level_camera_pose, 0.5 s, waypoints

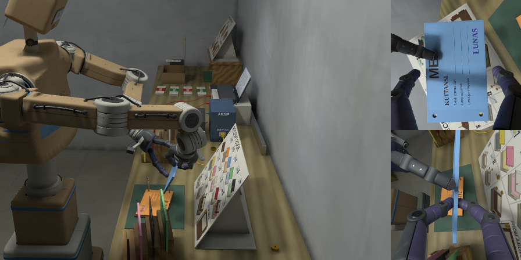R -44 645 1289, -19 69 70, 94 34 -8, 0, tips 0 -9 145, 0 7 145. L -66 662 1339, 75 51 -43, -32 84 44, 118, tips 0 68 146, 0 -67 147. Base. Camera 859, 1 37 93, 100 -2 0
R489661572481569570594534492000t500500500i500500500 L484666585575551457468584544118t500500500i500500500 B500500500

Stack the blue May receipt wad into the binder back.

Rt500529481i500461471 L486667584575551457468584543103t500487500i500512500
